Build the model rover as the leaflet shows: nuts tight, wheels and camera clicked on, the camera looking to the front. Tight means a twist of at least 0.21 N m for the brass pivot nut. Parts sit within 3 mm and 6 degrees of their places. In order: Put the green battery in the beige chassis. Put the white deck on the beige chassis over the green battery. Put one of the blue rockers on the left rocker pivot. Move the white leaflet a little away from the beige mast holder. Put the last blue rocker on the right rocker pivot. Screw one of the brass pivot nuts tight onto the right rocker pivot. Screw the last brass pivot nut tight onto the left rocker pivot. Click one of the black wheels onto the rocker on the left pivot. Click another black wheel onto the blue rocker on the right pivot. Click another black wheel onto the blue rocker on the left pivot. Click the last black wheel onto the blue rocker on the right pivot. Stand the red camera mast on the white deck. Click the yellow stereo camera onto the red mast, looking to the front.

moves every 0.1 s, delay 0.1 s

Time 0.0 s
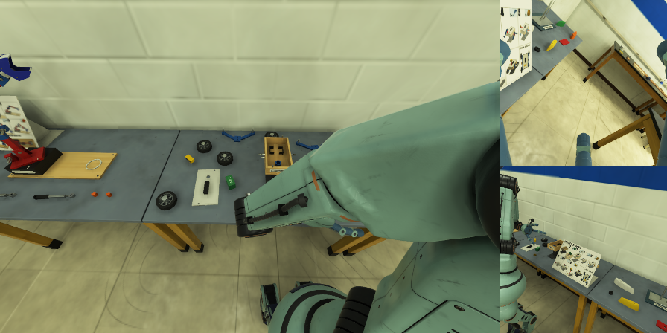C551 R566589292598507518519479404142t500418647i571541647m429541647e542510255

hold
R500496500e500496500
R500488501e498488500
R500481502501500500500e496479501
R500480503e493476502
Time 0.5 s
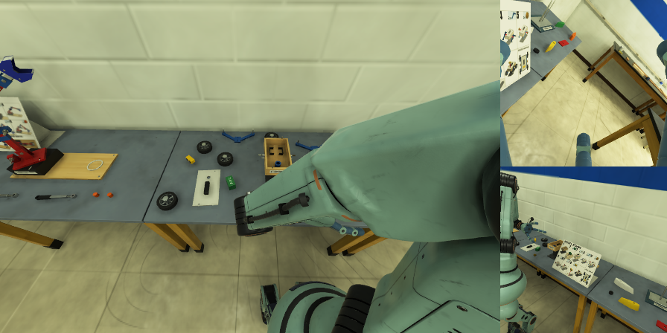C551 R566588292598507518519480404142t500418647i571541647m429541647e542511255

R499482504501500500500e493479502
R499488503e496487501
hold
hold
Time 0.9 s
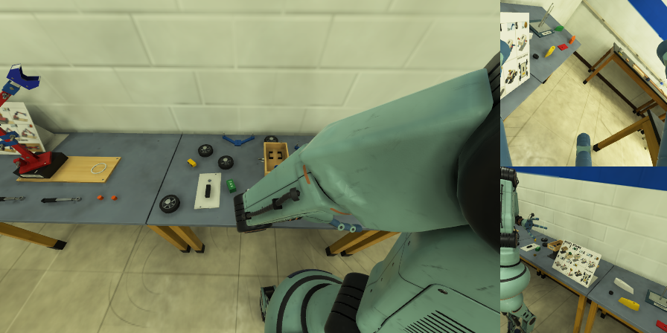C551 R566589294598507518519481404142t500418647i571541647m429541647e540509255

hold
R500499500
hold
R496505505501501503500t500512500i490494500m510494500
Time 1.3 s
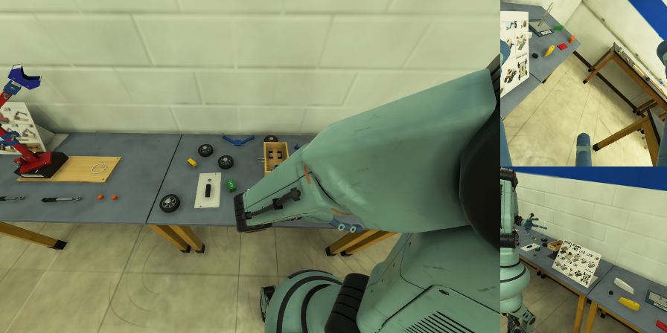C551 R566589294598507518519481404142t500418647i571541647m429541647e540509256

R489515509504503509500
R482524517507504516500t500511499i491495499m509495499
R475530527511503522500t500507499i491495499m509495499
R470531535514501526500t500506500i490495500m510495500
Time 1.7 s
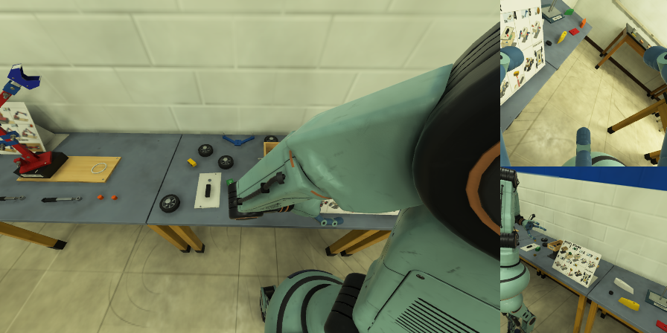C551 R559599301595526515517495402119t500432646i559534647m442534647e537510260

R466529540516500528500t500505500i489494500m510494500
R464526542516501528500t500506500i489494500m511494500
R461525543515502529500t500507500i490494500m510494500
R459525542514504528500t500508500i490494500m510494500
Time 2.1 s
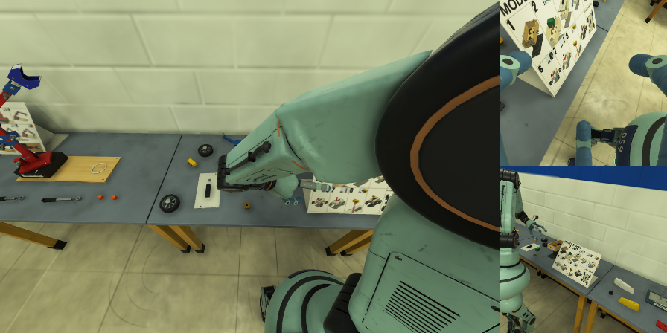C551 R543612319579558522510523403094t500440646i545526647m454527647e536512263

R458527538512508527500t500508500i496497500m505497500
R457530536510511527500t500509500i496497500m504497500
R456532534508514526500t500509500i496498500m504498500
R456535533506518524500t500510500
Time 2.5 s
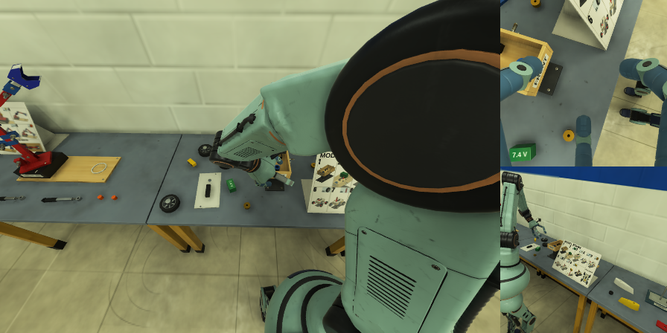C551 R524626335556580521482537409077t500451647i539522647m461523647e531516273

R456536533505521523500t500506499i490495498m510495498
R457535532503522522500t500504500i499499500m501499500
R457535531502523521500t500507499i492495498m509495498
R456536531501524520500t500500501i504502501m497502501
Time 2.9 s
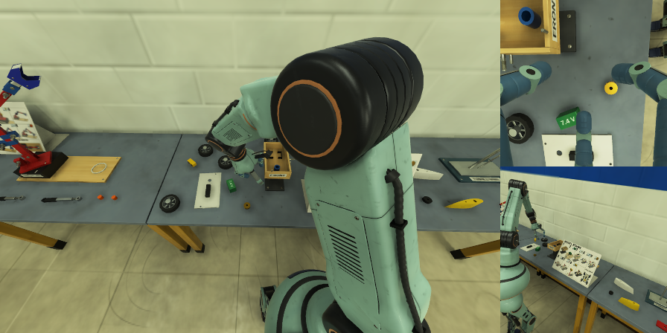C551 R507639347537592511447531421065t500457646i534520646m466520646e525524284

R456535531501525519500i503502501m497502501
R457534530500523518500
R459534528500521517500t500499500
R466533523499518514500
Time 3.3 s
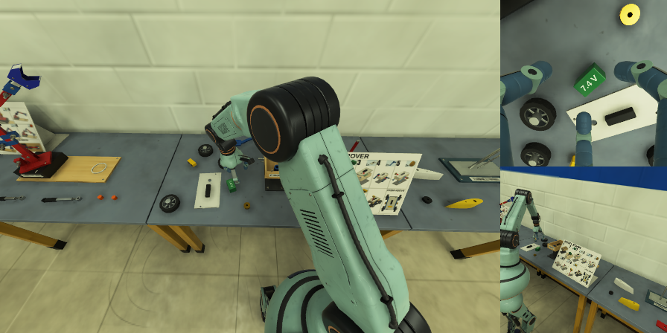C551 R485657361512599502415511449068t500457647i536521647m464521647e517542301

R474532517499514511500
R484530511500509508500
R491526506501505505500
R496518502
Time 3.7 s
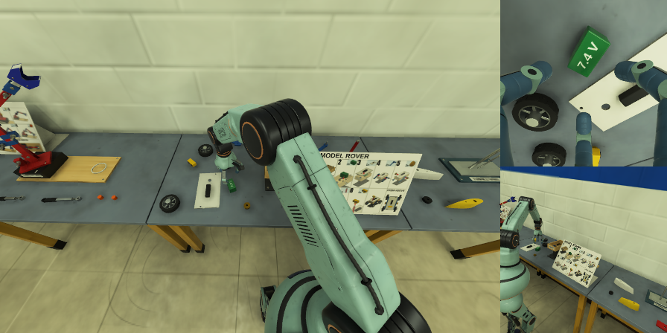C551 R477670366501600500407501463069t500457647i537521647m464521647e514553308

hold
R500501500
hold
hold
R501509494499500500500
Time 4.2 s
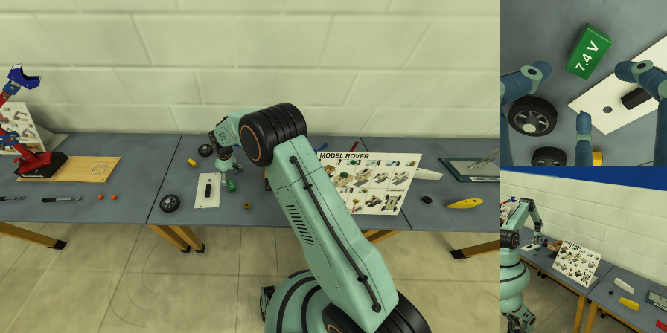C551 R477672367500600501407500463069t500457647i537521647m464521647e514554308

R501519489499499500500
R500524490
R500522494
R501519497
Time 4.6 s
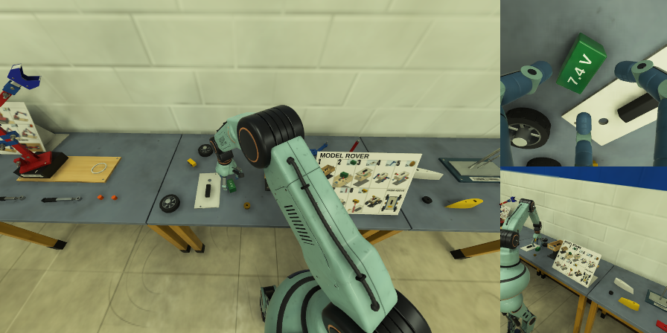C551 R477679363500600500407500462069t500457647i537521647m464521647e512558309

R500515499
R500512500
R500509500
R500505500
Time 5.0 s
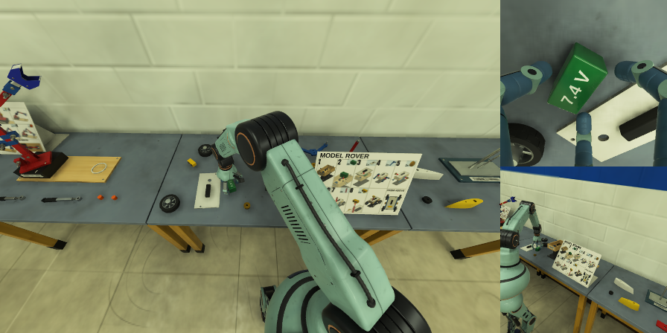C551 R477685362500600500407500462069t500457647i537521647m464521647e511561311

hold
hold
Rt500506500i495497500m505497500
Rt500512500i489494500m511494500
Rt500512500i489494500m511494500
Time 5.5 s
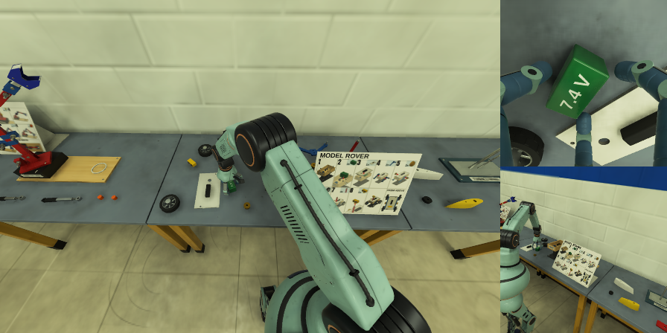C551 R477686363500600500407500462064t500460647i534520647m466520647e511561311

Rt500513500i489494500m511493500
Rt500501499i499499499m501499499
Rt500504498i497497498m503497498
Rt500504497i497496497m503496497
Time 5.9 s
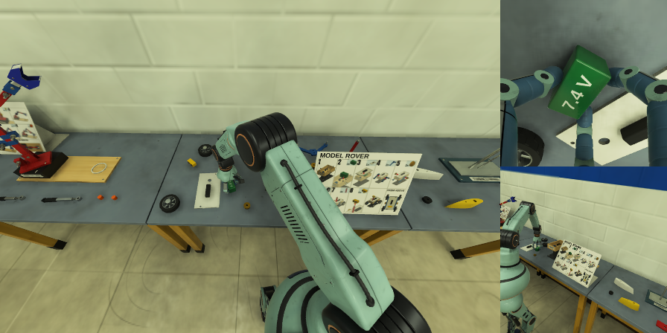C551 R477686363500600500407500462045t500469648i526516647m474516647e511561311

Rt500508498i494495498m506494498
hold
Ri496495499m504495499
Ri498495499
hold
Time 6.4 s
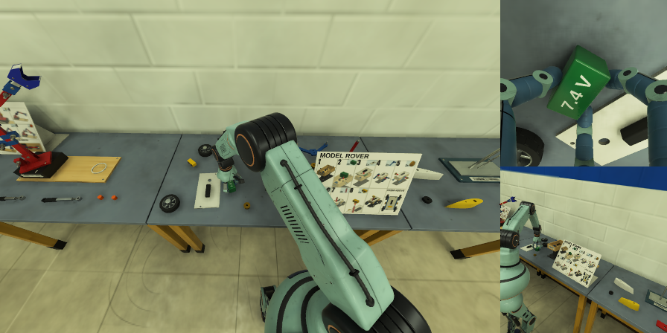C551 R477686362500600500407500462042t500468647i524515646m476515646e511561311

hold
R500494500
R500488500
R500482500i499494499m502495499
R500478500
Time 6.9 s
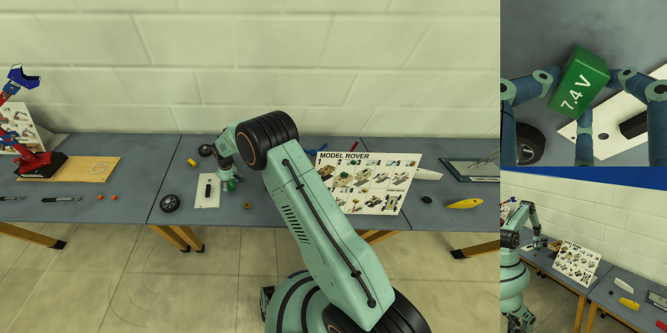C551 R477682363500600500407500462042t500468647i524515646m476515646e512558310

R500477499
R500479499
R500488500m501494499
hold
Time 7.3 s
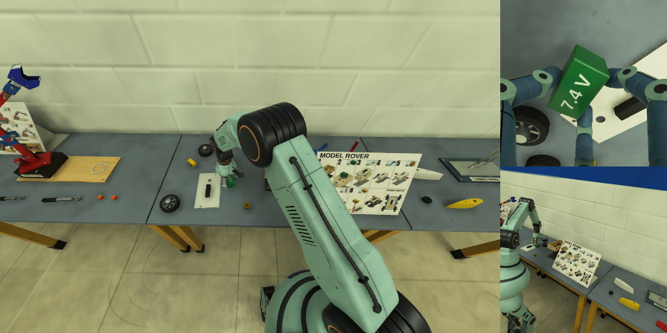C551 R477674363500600500407500462043t500468647i524514646m476515646e513554308

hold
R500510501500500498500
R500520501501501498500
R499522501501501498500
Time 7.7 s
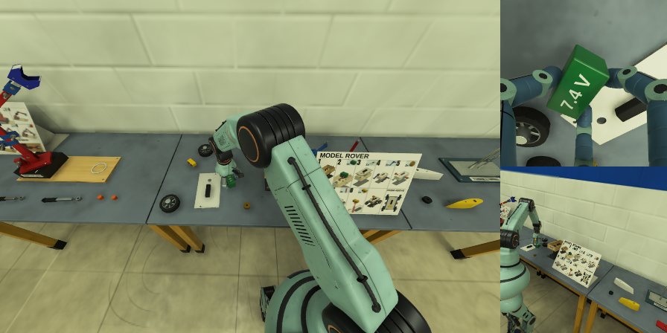C551 R477677363502600500407501462043t500468647i524514646m476514646e513555308

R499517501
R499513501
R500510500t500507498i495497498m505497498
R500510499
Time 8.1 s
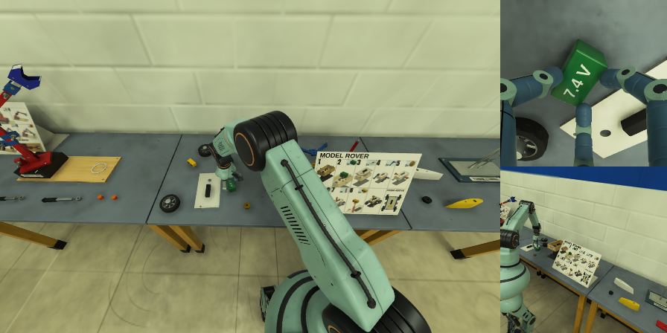C551 R477683363503600501407503463041t500468647i523514645m477514646e511560310

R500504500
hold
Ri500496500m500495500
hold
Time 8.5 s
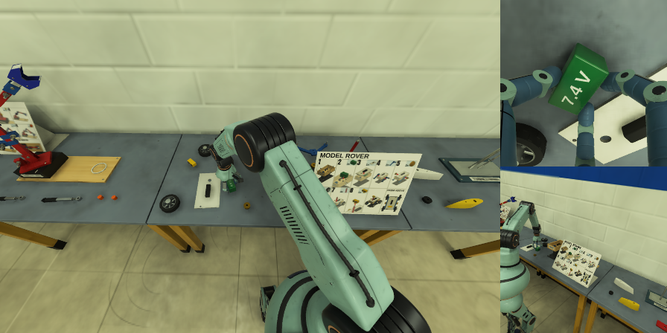C551 R477685363503600501407503463038t500468647i520515645m480515645e511561310

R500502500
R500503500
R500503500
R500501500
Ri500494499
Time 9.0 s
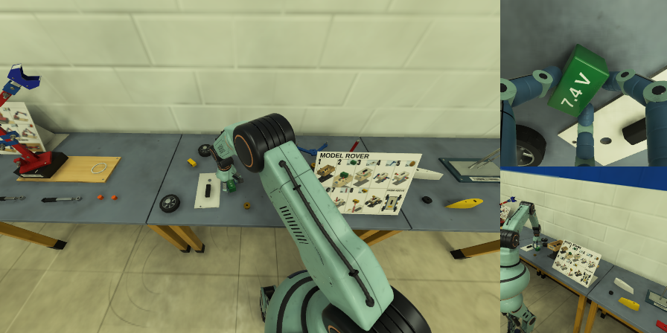C551 R477686363503600501407503463039t500468647i521515645m479515646e510562311

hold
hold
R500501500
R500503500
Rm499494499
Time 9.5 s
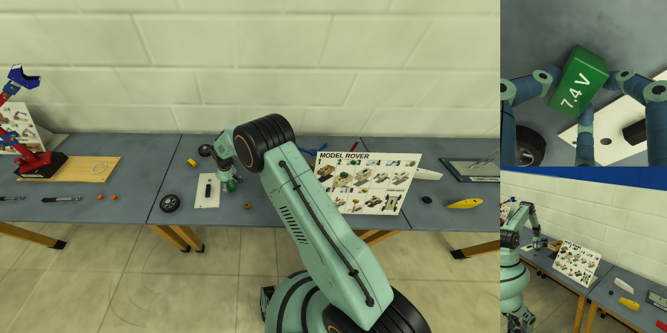C551 R477686363503600501407503463039t500468647i521514645m479515646e510562311

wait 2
Rt500504499i500497500m500497500
Rt500501500i500500501m501500500
Rt500498500i502501500m498501500
Rt500496500i504502500m496502500
Rt500490499i512506500m487506500
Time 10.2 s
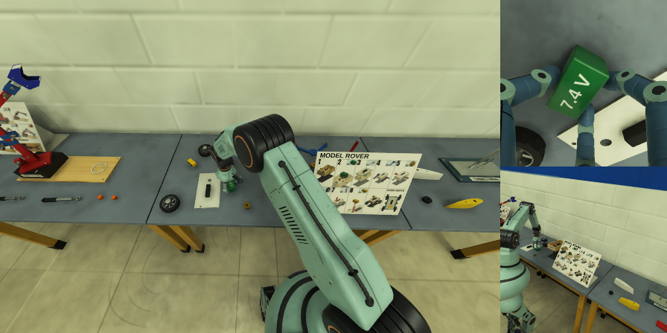C551 R477687363503600501407503463043t500465647i522515645m478516645e510562311

Rt500489500i516507501m484507501
Rt500494500i512505501m488505501
Rt500499500m494502501
hold
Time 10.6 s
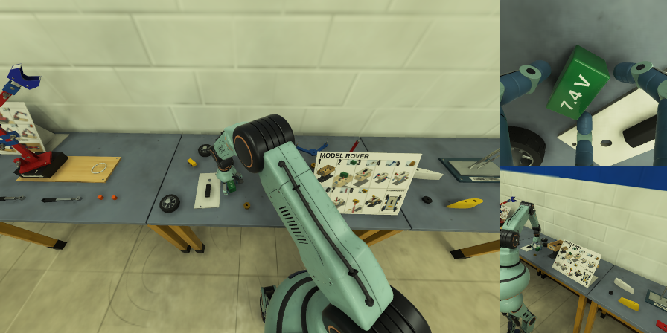C551 R477687363503600501407503463069t500456647i536521646m464522646e510562311

hold
hold
hold
R500499500
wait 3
R500490500
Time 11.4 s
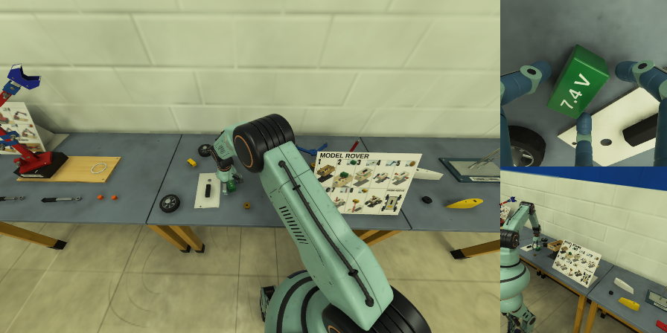C551 R477686363503600501407503463070t500457647i537522647m463522647e510562311

R499478500
R499467499
R499461499
R500458501499500501500
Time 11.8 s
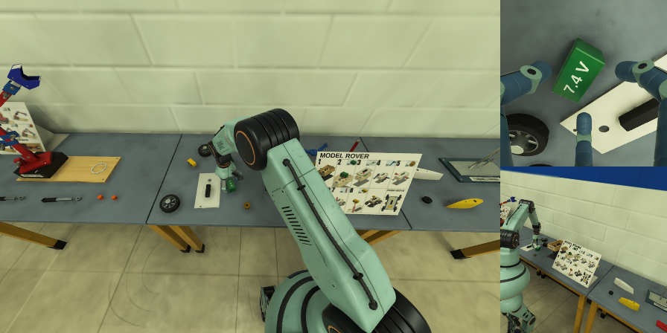C551 R477676363502600501407503463070t500457647i537522647m463522647e512554307

R501464501499499502500
R501486502
R500510501500499501500
R500520501
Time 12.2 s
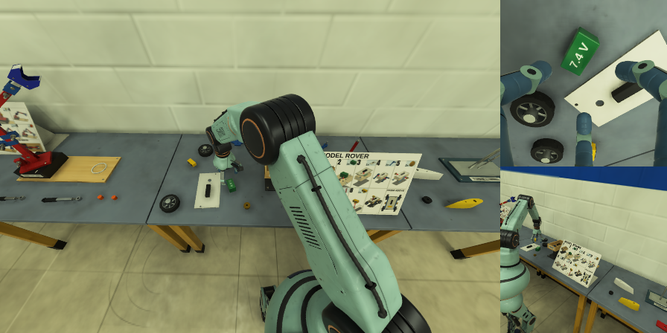C551 R476666364500600500408501462070t500457647i537522647m463522647e514550306

R500517501
R500510500
hold
hold
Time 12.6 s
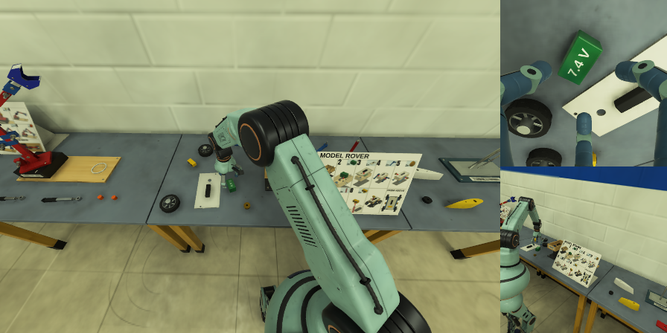C551 R477672363500600500408500462070t500457647i537522647m463522647e514552307

hold
R501511500499500500500
R501521499
R501524499499501500500
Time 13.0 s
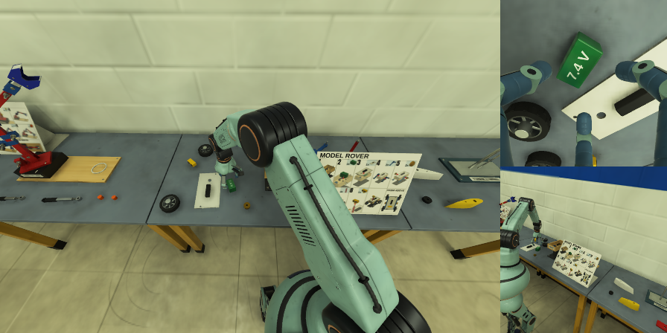C551 R477675363500600500408500462070t500457647i537522647m463522647e513553308

R500521500
R500518500
R500514500
R500511500
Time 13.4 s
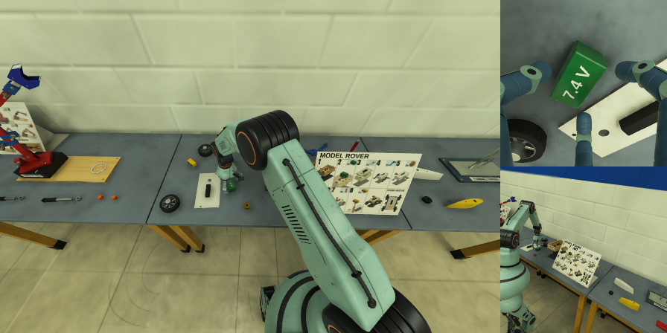C551 R477684363500600499407500462070t500457647i537522647m463522647e512560311

R500509500
hold
hold
R500500500
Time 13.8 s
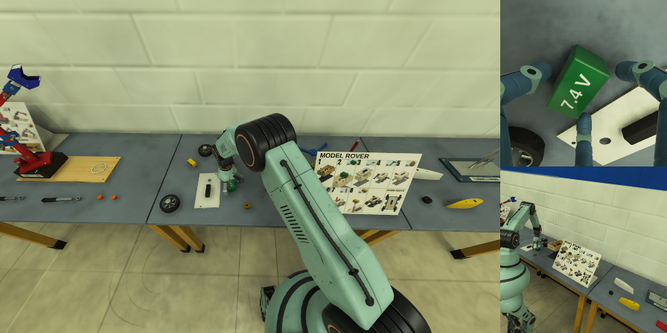C551 R477686363500600499407500462070t500457647i537522647m463522647e511562311

hold
Rt500506500i495497500m505496500
Rt500512500i490494500m510493500
Rt500512500i490494500m510493500
Rt500513500i490494500m511494500
Rt500501500i498499500m502499500
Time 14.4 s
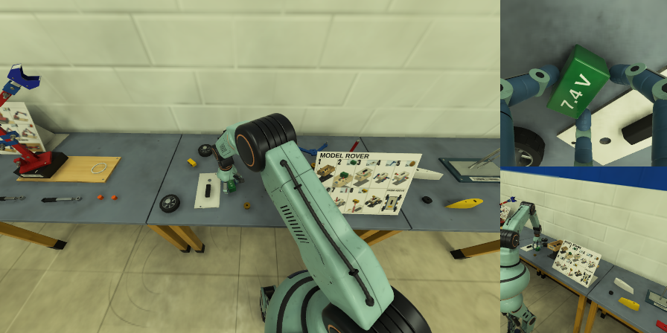C551 R477686363500600499407500462051t500467647i529517647m471516647e511562311

Rt500503498i497497498m504497498
Rt500505497i496496497m504495497
Rt500509497i494495497m506494497
Ri496495499
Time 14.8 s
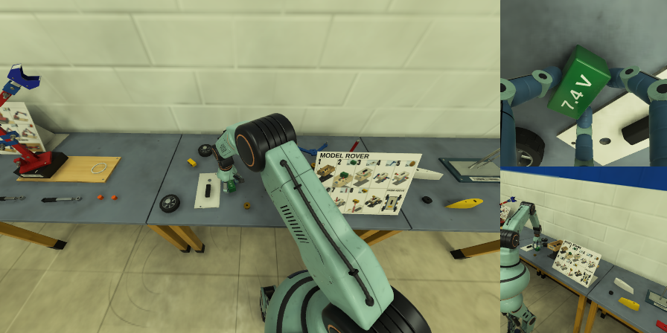C551 R477686363500600499407500462044t500468646i525516645m475515646e511562311

Rm504495499
Rt500507499
Rm503494499
hold
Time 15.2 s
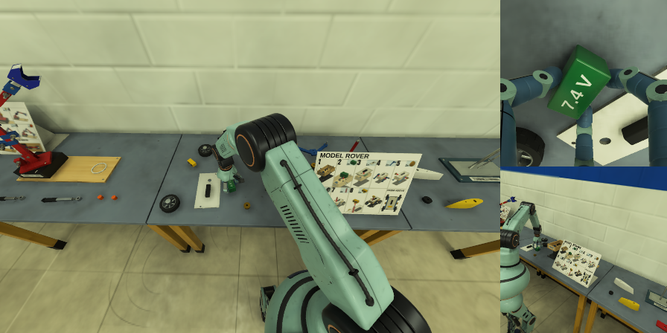C551 R477686363500600499407500462043t500468647i524516646m476515646e511562311

hold
R500494500
R500488500t500508497i498495499
R500483499
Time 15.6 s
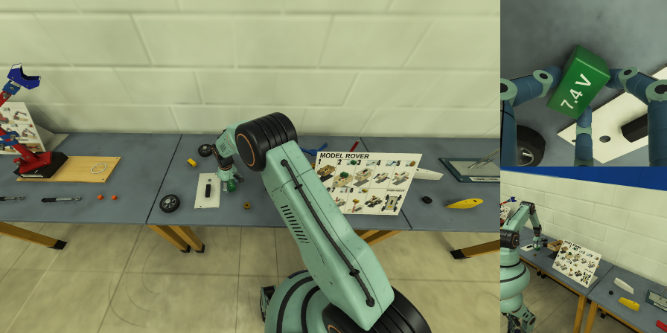C551 R477684363500600499407500462043t500468647i524515646m476514646e512560310

R501479499
R500477500
R500479500t500508498i499495499m502494499
R500487500
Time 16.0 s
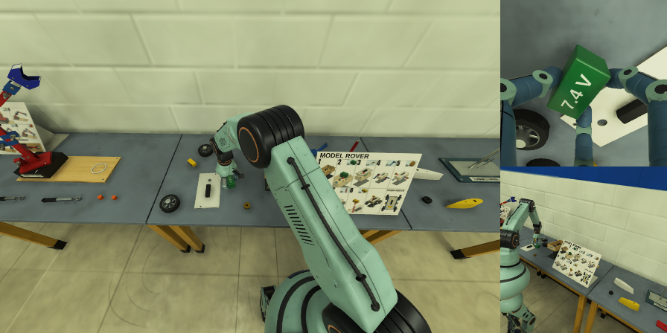C551 R477675363500600499407500462043t500468647i524515646m476514646e513554308

hold
hold
hold
R503486502500504500500
R506473505500509500500
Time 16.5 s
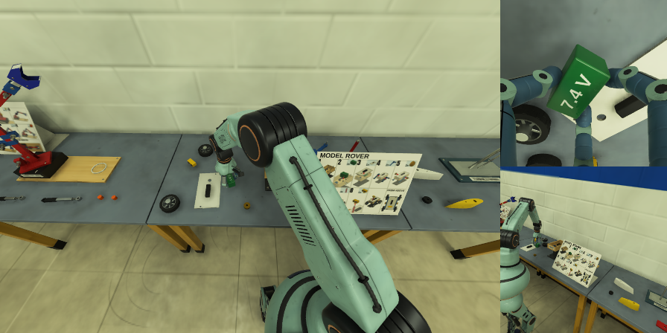C551 R477673363500600499407500463043t500468647i524515646m475514647e514553307

R512468510501518500500
R517470515501526499500
R521471519502531499500
R523474522502533499500
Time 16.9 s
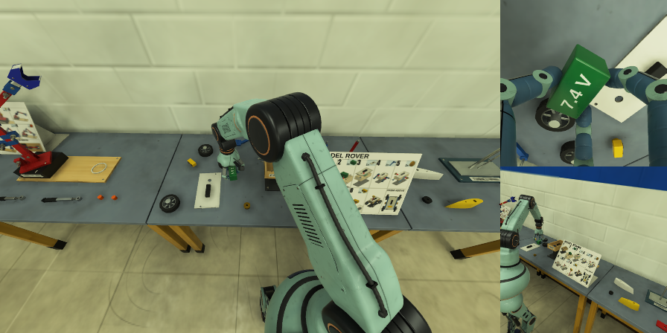C551 R483660368501600501400501493043t500468647i524515646m475514647e520546306

R526474524503534499500
R529475524504534499500
R531475525505534500500
R534477525505533500500
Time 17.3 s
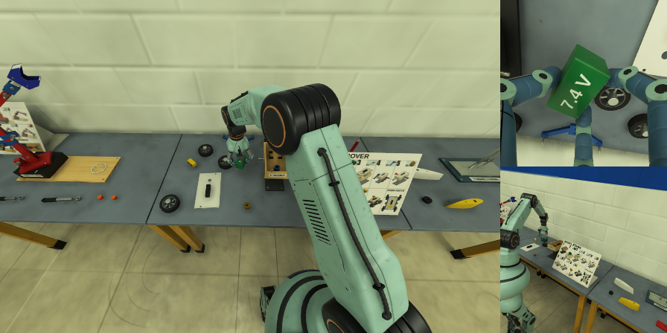C551 R495649379503600505410500543043t500468647i524515646m476514647e526543306

R537478526505533500500
R540478526506533499500
R542480524506533499500
R542483521506532500500
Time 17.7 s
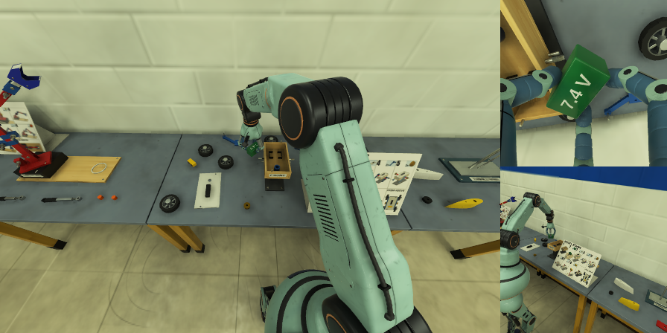C551 R511640390507599511441495581043t500468647i524515646m476514647e534541308

R542486519506531500500
R540490517506530500500
R535498514505526500500
R529507510504521500500
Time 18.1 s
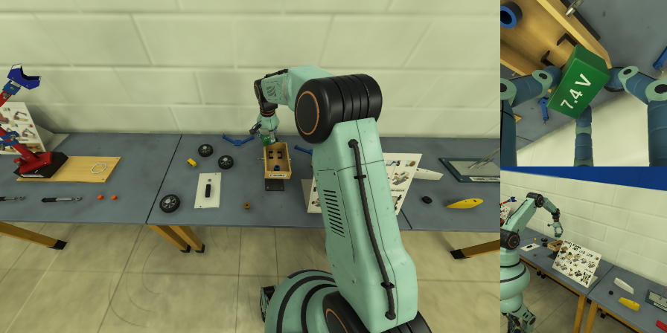C551 R529634398512598515483487598043t500468647i524515646m476514647e540542310

R518514506503513500500
R509517503502506500500
R503511500501502500500
R501504500
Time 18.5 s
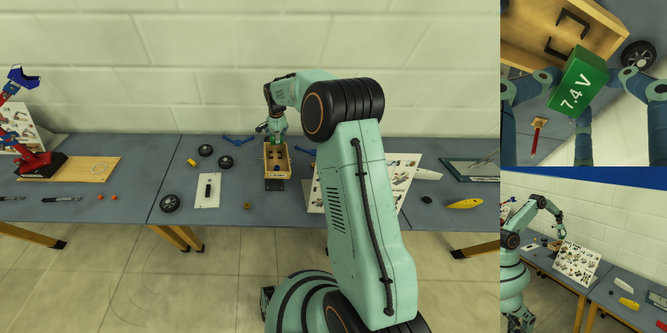C551 R536640400515598516500484599043t500468647i524515646m476514647e542544311

hold
hold
R500511496500500501500
R501521493501499502500
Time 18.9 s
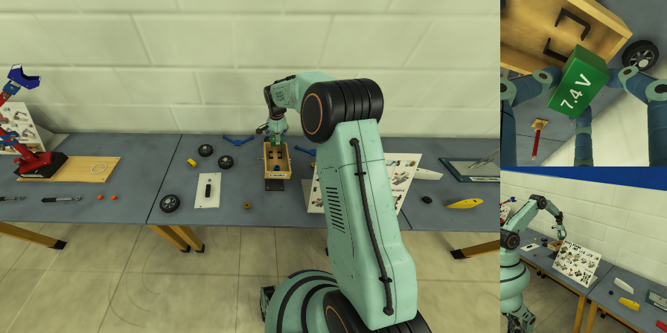C551 R536643400514598516500484599043t500468647i524515646m476514647e542544312

R501523493
R501519493501499501500
R501514495
R501510496500499501500
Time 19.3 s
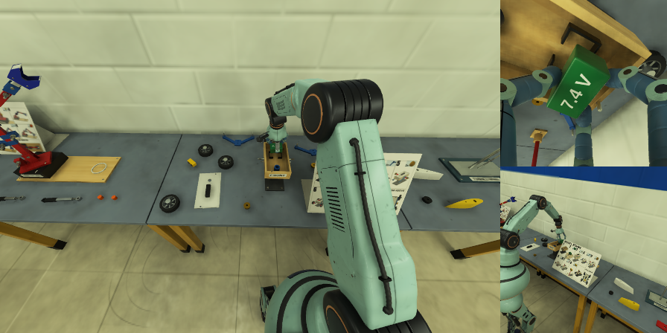C551 R537651397512598518499482598043t500468647i524515646m476514647e542544312

R501506498
hold
hold
hold
R500501500
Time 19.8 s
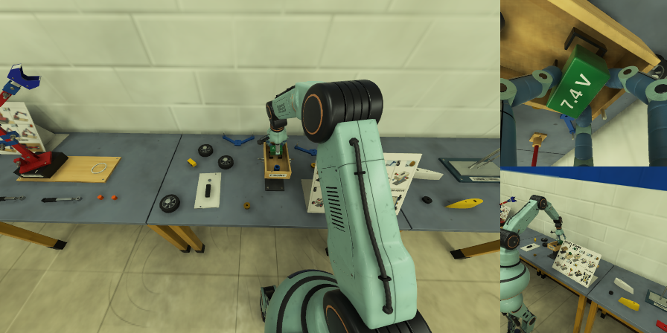C551 R537653397511598518498482598043t500468647i524515646m476514647e543545312

R500504500
R500504500
R499503500
R497502500
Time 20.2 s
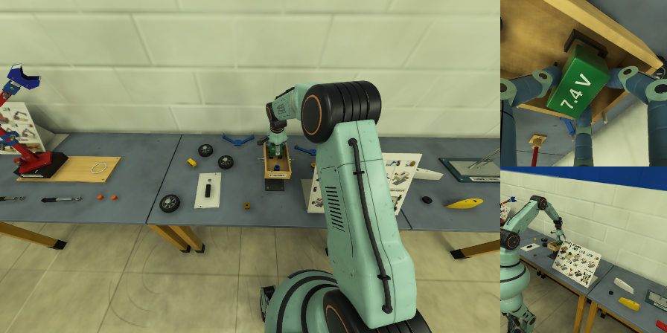C551 R537654397511598518498482598043t500468647i524515646m476514647e543545313

R495501500
R498501500500500504500
R501501500500500507500
R503502500500500508500
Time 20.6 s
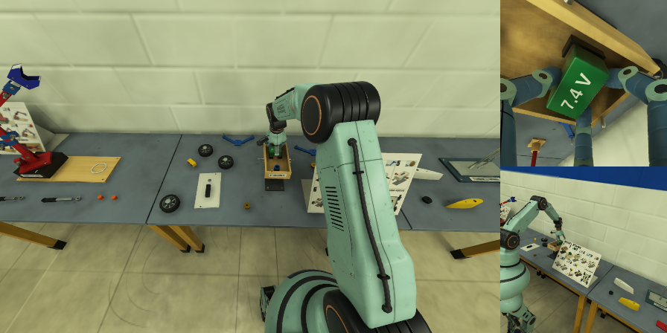C551 R536655397507598518499482598043t500468647i524515646m476514647e544545313

R502501499500500507500
R502500497500500505500
R501500495499500502500
R501501498494500501500
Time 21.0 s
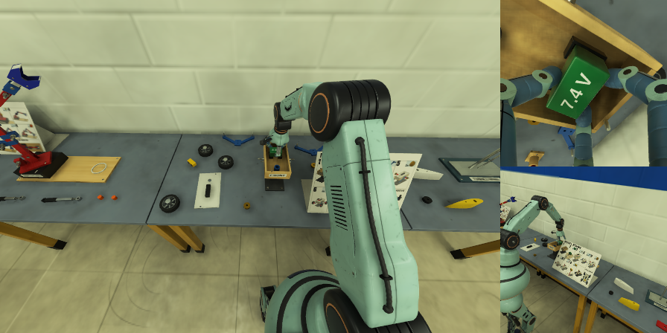C551 R537655396500598518501482598043t500468647i524515646m476514647e546545313

R500503502489500500500
R500505504488500500500
R500505503490500500500
R500503501494500500500
